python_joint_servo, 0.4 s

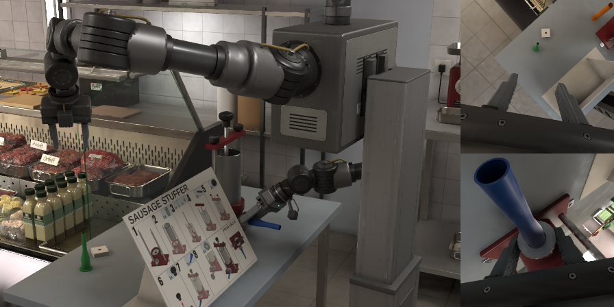R joints -19 19 -27 111 -3 -37 42, 376 -132 55, 66 36 -66, -8 91 42, 53. L joints 121 61 -122 99 -62 18 -98, 548 415 412, 24 -28 -93, -76 -65 0, 60. Torso joints 934. Base. Camera -587 1459 842, 52 -80 -29, -84 -54 0
right.servo_j([-0.330, 0.324, -0.477, 1.936, -0.046, -0.641, 0.740])
right.gripper.move(0.053)
left.servo_j([2.113, 1.067, -2.121, 1.730, -1.078, 0.317, -1.716])
left.gripper.move(0.060)
torso.move(0.934)
base.move(0.000, 0.000, 0.000)

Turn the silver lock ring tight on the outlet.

right.servo_j([-0.299, 0.433, -0.377, 1.761, -0.384, -0.113, 1.276])
right.gripper.move(0.048)
left.servo_j([2.115, 1.069, -2.121, 1.735, -1.079, 0.315, -1.715])
